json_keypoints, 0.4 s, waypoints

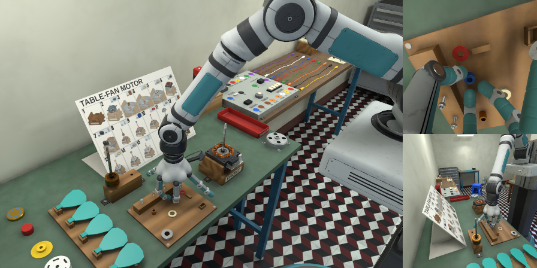R 529 328 31, 0 0 -100, -34 94 0, 23, tips 0 -19 147, 112 -36 130, 11 16 147, -11 16 146, -113 -37 129. Base. Camera 4 819 761, 54 -62 -57, -74 -68 4
{"arm": {"points": [529.9, 328.7, 150.7, 536.6, 308.2, 30.7, 522.2, 348.4, 30.7], "thumb": [0.0, -19.3, 146.6], "index": [112.0, -36.4, 130.0], "middle": [11.3, 15.7, 146.7], "ring": [-11.4, 15.9, 146.4], "little": [-112.7, -37.0, 129.1]}, "base": [0.0, 0.0, 0.000]}

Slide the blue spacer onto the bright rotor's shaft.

{"arm": {"points": [530.3, 328.7, 143.3, 537.0, 308.1, 23.4, 522.9, 348.3, 23.3], "thumb": [0.0, -17.8, 146.6], "index": [112.9, -36.8, 129.4], "middle": [10.4, 14.1, 146.7], "ring": [-10.5, 14.9, 146.3], "little": [-112.6, -37.0, 129.2]}, "base": [-0.1, -0.4, 0.000]}
